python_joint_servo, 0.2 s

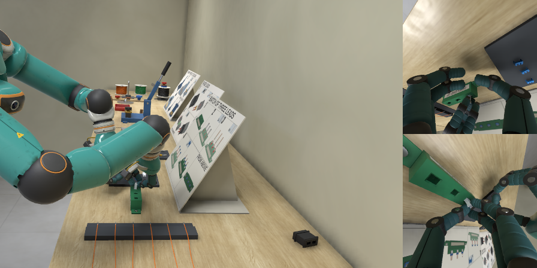R joints 62 31 -41 87 81 -75 -91, 482 32 49, -10 62 -78, -76 46 46, 0, tips 0 -8 145, 12 9 146, -12 3 145. L joints 61 46 -55 121 52 -86 -51, 420 76 28, 23 -18 -96, 64 77 1, 14, tips 0 16 130, 12 -15 131, -12 -15 130. Torso joints 451. Base. Camera 421 -1020 435, 21 95 -22, 98 -19 9
right.servo_j([1.089, 0.534, -0.716, 1.518, 1.416, -1.306, -1.587])
right.gripper.move(0.000)
right.move_thumb(0.000, -0.008, 0.145)
right.move_index(0.012, 0.009, 0.146)
right.move_middle(-0.012, 0.003, 0.145)
left.servo_j([1.072, 0.797, -0.965, 2.109, 0.909, -1.507, -0.888])
left.gripper.move(0.014)
left.move_thumb(0.000, 0.016, 0.130)
left.move_index(0.012, -0.015, 0.131)
left.move_middle(-0.012, -0.015, 0.130)
torso.move(0.451)
base.move(0.000, 0.000, 0.000)

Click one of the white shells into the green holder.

right.servo_j([1.089, 0.534, -0.716, 1.519, 1.416, -1.306, -1.586])
right.move_thumb(0.000, -0.006, 0.144)
right.move_index(0.012, 0.006, 0.145)
right.move_middle(-0.012, 0.003, 0.144)
left.servo_j([1.063, 0.806, -0.938, 2.112, 0.912, -1.533, -0.808])
left.gripper.move(0.011)
left.move_thumb(0.000, 0.013, 0.128)
left.move_index(0.012, -0.013, 0.130)
left.move_middle(-0.012, -0.014, 0.130)
